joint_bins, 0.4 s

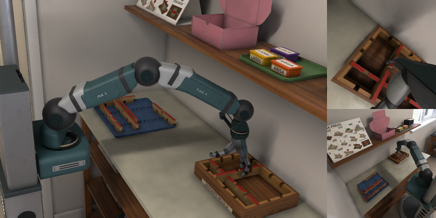R joints 26 54 63 63 -17, 596 -257 86, -59 9 -80, 79 -12 -60, 96, tips 15 -36 106, 23 130 107, 2 130 108. Torso joints 616. Base. Camera -215 -1279 908, 42 80 -42, 89 -45 5

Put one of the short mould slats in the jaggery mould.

128 127 128 129 128 255 128 128 128 128 127 128 128 128 128 128 128 128 128
